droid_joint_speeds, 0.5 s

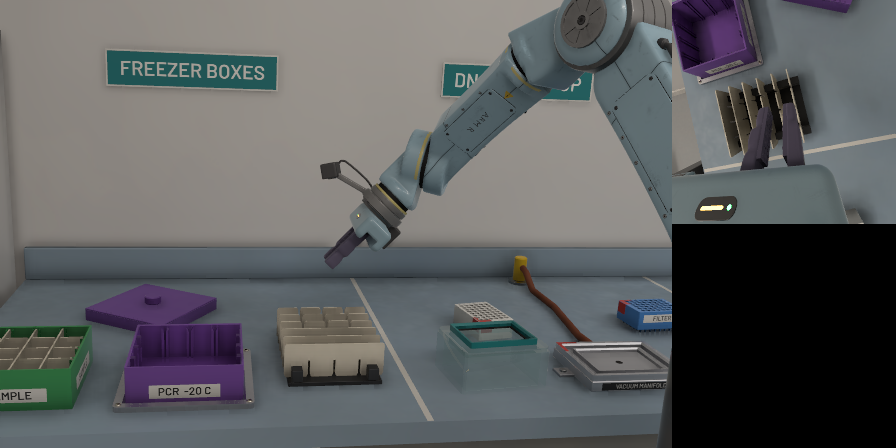R joints -14 37 11 95 40 47 66, 570 329 134, 5 68 -73, 100 -8 0, 14. Torso joints 523. Camera -440 487 419, 96 -15 -23, -15 -99 4

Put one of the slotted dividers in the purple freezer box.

[-0.03, 0.18, 0.02, -0.23, -0.10, 0.10, -0.06, 0.81, 0.000]
